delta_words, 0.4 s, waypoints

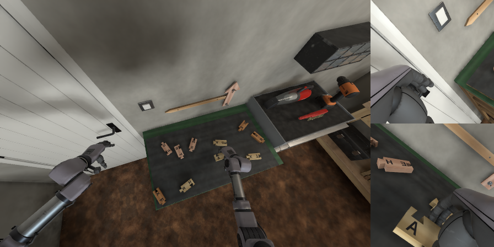R 270 910 201, 0 100 -1, -30 1 95, 40, tips 15 19 124, 23 73 125, 5 74 125, -12 43 55, -28 40 51. L -422 682 153, 0 100 0, 0 0 -100, 96, tips 15 12 123, 26 -105 124, 5 -106 125, -16 -106 122, -40 -102 103. Base. Head 0 63. Camera 1846, 0 89 45, 100 0 0

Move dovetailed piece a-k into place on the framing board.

R left 13 down 10 away 17 cw 20 tipright 1 close 15t501511498i499494499m500495499r500500500l500500500 L right 0 tipaway 0 B500500500
